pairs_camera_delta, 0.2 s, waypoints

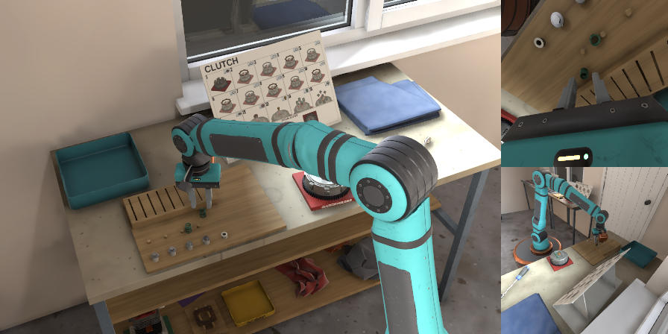R -130 94 1502, 3 76 65, -100 -1 5, 30. Camera 1103, -2 -76 -65

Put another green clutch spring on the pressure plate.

position x=+1 y=+13 z=+12
